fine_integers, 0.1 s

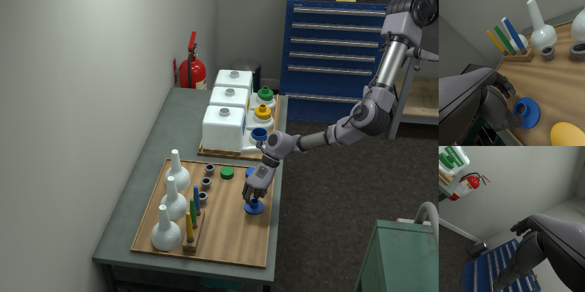R 309 -300 235, 56 -32 -77, 83 26 49, 96, tips 15 -12 123, 26 105 124, 5 106 125, -16 106 122, -40 102 103. L 198 694 75, 0 0 -100, 9 -100 0, 46, tips 15 -17 124, 23 -77 126, 5 -78 125, -11 -40 66, -27 -38 59. Base. Camera -584 1511 1234, 59 -50 -63, -65 -76 -1
30903,-29965,23468,15788,18761,1574,9600,1502,-1206,12306,2592,10545,12443,500,10635,12532,-1610,10621,12173,-3973,10203,10318,19752,69417,7537,-31352,-1481,-34,4567,1484,-1693,12403,2321,-7724,12566,500,-7796,12518,-1132,-4029,6601,-2710,-3785,5910,0,0,0

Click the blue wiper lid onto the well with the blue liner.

30918,-30007,23518,15785,18761,1573,9600,1499,-1201,12307,2592,10539,12445,500,10631,12533,-1610,10615,12175,-3972,10200,10320,19784,69373,5311,-31345,-1477,-42,4230,1481,-1995,12404,2326,-7567,12565,500,-7654,12516,-1133,-3929,6595,-2722,-3809,5880,-2,-7,-2
